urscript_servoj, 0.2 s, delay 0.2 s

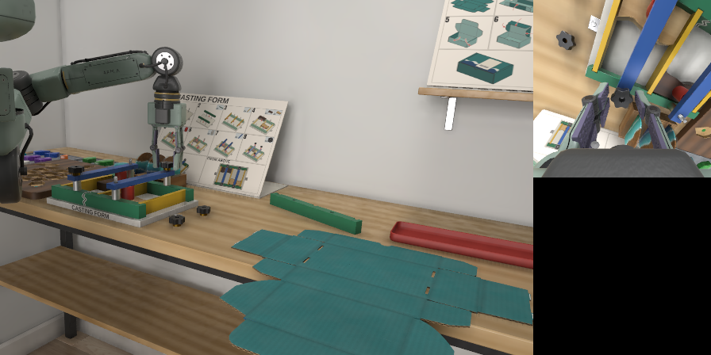R joints -53 106 70 107 -112 -104 98, 663 -29 957, 0 0 -100, -39 92 0, 42. Torso joints 577. Base. Camera -202 -747 1173, 87 44 -22, 46 -89 6
servoj([-0.9225, 1.8497, 1.2213, 1.8662, -1.9501, -1.8074, 1.7022])
rq_move(166)
set_torso([0.577])
set_base([0.000, 0.000, 0.0000])

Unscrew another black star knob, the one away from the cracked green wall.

servoj([-0.9245, 1.8599, 1.2281, 1.8644, -1.9562, -1.8000, 2.3328])
set_base([0.000, 0.000, -0.0001])
